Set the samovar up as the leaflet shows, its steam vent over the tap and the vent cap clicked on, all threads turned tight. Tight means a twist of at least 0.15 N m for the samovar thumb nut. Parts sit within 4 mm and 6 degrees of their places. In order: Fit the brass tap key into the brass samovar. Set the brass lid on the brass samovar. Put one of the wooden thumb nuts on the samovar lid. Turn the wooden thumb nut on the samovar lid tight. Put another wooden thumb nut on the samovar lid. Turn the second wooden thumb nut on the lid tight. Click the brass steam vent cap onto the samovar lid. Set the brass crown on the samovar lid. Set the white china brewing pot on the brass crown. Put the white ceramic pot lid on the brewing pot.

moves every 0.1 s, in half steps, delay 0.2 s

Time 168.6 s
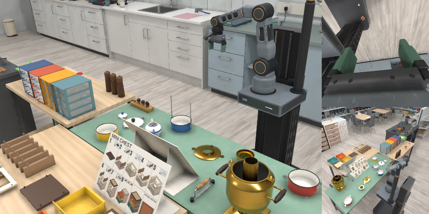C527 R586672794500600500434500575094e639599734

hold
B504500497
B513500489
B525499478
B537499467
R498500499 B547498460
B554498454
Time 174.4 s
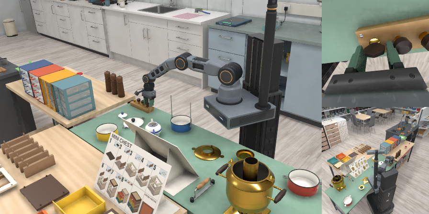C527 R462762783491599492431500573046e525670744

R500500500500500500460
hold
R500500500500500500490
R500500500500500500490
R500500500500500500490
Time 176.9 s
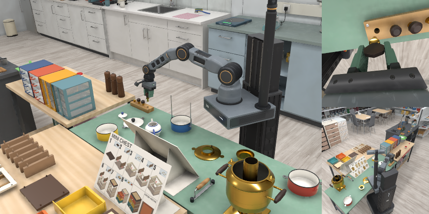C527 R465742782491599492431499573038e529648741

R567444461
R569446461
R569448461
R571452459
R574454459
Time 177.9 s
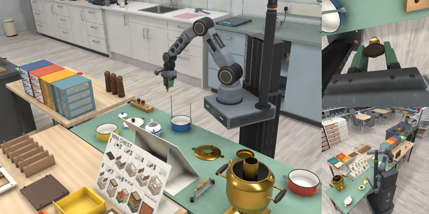C527 R502717760490599493431499573038e556610724

hold
hold
hold
R500498500
B496500506
B488500517
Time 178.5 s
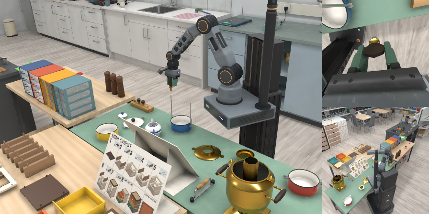C527 R505715758491599492431499573038e558609723

B479499530
B471499541
R501500498 B464498549
B457498558
B452497565
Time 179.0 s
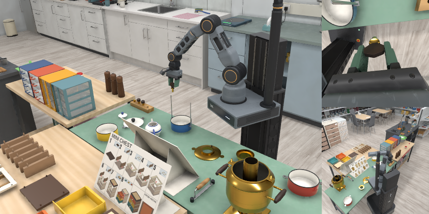C527 R510715752492599491424499565038e567609722

R500498500 B448497569
B446496573
B445496575
B445496574
B446496571
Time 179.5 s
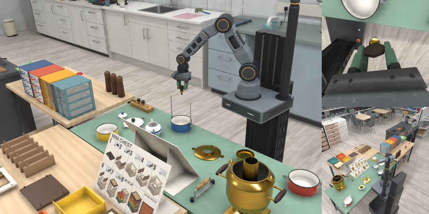C527 R525715738494599489410499543038e589609725

B450497567
B454497562
B459498555
B466498546
B474499535
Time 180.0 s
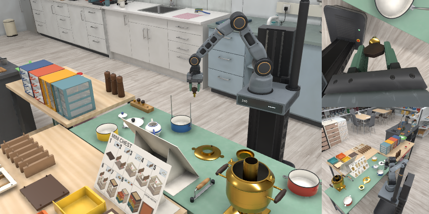C527 R544715729497599488402499518038e608609733

R498502499 B482499524
R499500502 B490499512
R499500502 B500499506
B509499510
B517500523
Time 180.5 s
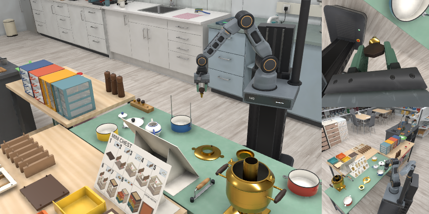C527 R551715728498599488400499508038e614609736

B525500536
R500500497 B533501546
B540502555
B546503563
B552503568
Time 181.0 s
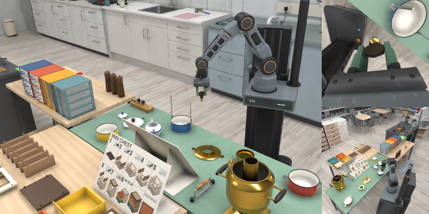C527 R548715704500599488400499497038e609609716

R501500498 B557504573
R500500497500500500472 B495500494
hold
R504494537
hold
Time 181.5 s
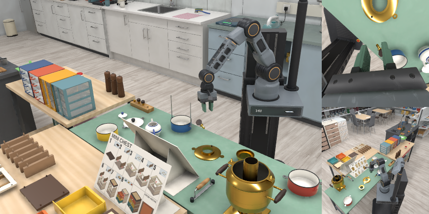C527 R552716658503600491403501475028e609609697

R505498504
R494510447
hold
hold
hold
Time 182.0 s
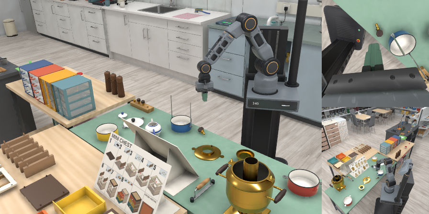C527 R549715683501599488401499486000e607610703

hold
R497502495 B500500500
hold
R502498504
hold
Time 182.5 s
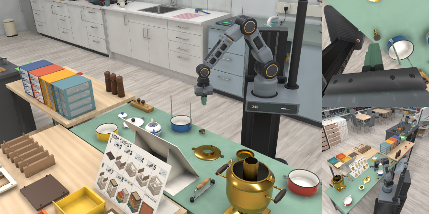C527 R548716680501599488401500486000e608609703

hold
R503512505498500499540
R506530512496500499540
R508554522491498498540
R512570530487498497540
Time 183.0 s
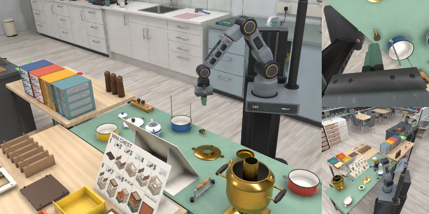C527 R549717682502599487401500486000e606610703

R510578536484500498540
R507580539484500498540
R503582538486498499500
R499584537487498497500
R495582532485498496500
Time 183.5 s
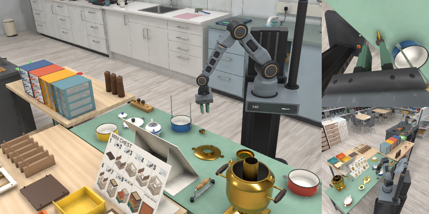C527 R551738690504596474401500485030e592620709

R493576528486498499500
R492558519490500500500
R494538511493500499500
R498518503
hold
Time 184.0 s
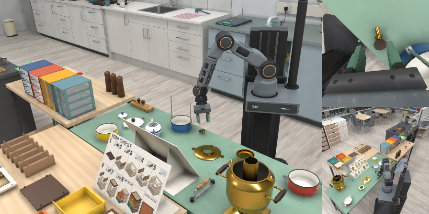C527 R550757698506593463401500484048e580635715

hold
R496514492503500500500
R494530485504500501500
R494534485504498501500
R497528490
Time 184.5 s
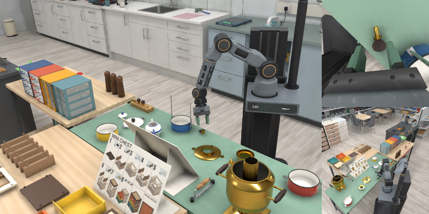C527 R549761697506593463401500483048e578638714

R499524494502500501500
R500522497
R500520500
R500518500
R500512500
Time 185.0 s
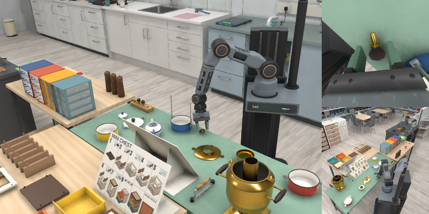C527 R548768695506593465402500483048e575644712

hold
hold
R500500500500500500460
R500500500500500500460
R501500498500500500460
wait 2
R500498500500500500460
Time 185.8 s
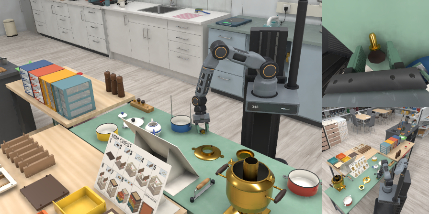C527 R548770695506593465401500483046e574645712

hold
R500500500
hold
hold
hold
hold
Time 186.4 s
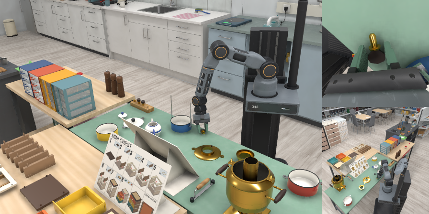C527 R548770695506593465401500483038e574645712

hold
R502480501
R504458501
R509440502
R510432503
R506456502
R503486500
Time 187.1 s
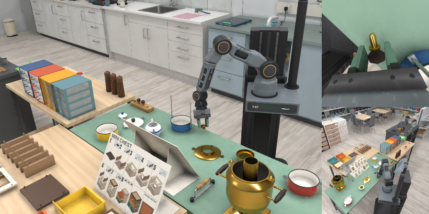C527 R550758695506593465401499483038e580634713

hold
hold
R512488492504496498500
R525474479509492495500
R540460463517484495500
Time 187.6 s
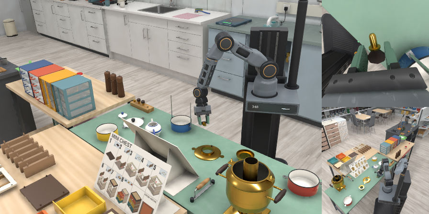C527 R551756694507594466402501482038e582632712

R551452449521476496500
R550452440521472499500
R544458441522470502500
R539464441519468505500
R536468442517468508500
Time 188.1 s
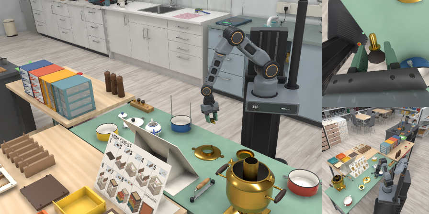C527 R563744681514598487408508461038e594620698

R533470442517468511500
R530474442516468512500
R528476443513468513500
R524478440512468514500
R524480440509468517500
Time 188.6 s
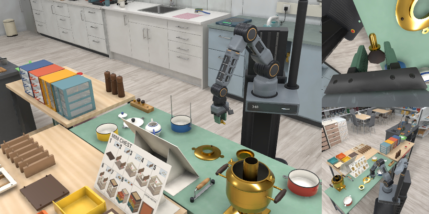C527 R572736664504600506424507436038e607615686

R523480439508468519500
R523480439506470518500
R521482438506470518500
R520484436505468519500
R519484434504468521500
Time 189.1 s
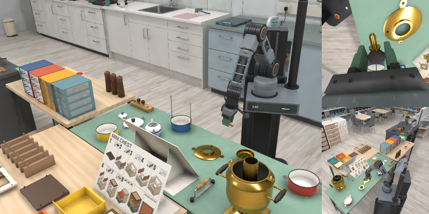C527 R578730647484598513446502416038e617613678

R519486434503470522500
R518488432501470521500
R519488431501470521500
R519488428498470522500
R517488427497470523500
